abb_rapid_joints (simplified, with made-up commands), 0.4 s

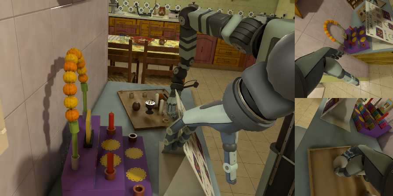R joints 127 74 -54 95 -45 -22 -99, 138 -481 36, -22 11 -97, 85 51 -13, 38, tips 13 14 105, 17 64 105, 3 64 105, -10 62 102. L joints 141 31 19 85 -2 -52 -79, 546 203 377, 0 0 -100, -28 96 0, 81, tips 13 10 103, 18 -89 104, 3 -89 105, -11 -90 102. Torso joints 821. Base. Camera 770 446 614, -41 -81 -41, -91 41 8
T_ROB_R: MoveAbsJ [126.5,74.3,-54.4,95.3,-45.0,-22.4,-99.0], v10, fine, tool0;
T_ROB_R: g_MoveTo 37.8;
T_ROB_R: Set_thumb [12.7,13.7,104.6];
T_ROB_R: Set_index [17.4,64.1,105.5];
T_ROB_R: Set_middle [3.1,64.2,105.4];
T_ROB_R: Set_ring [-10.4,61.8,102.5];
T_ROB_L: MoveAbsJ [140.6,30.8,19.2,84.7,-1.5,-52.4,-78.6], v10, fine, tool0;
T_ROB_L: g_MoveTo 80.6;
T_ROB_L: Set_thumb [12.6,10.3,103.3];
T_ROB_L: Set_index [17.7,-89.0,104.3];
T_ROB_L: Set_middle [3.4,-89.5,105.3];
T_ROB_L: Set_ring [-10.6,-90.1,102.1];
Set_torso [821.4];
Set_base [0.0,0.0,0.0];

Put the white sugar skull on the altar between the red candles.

T_ROB_R: MoveAbsJ [126.8,73.3,-55.6,96.1,-46.2,-22.1,-98.6], v20, fine, tool0;
T_ROB_R: g_MoveTo 20.5;
T_ROB_R: Set_thumb [13.7,25.8,102.6];
T_ROB_R: Set_index [17.5,56.2,104.5];
T_ROB_R: Set_middle [3.1,60.3,104.4];
T_ROB_R: Set_ring [-10.3,58.0,102.4];
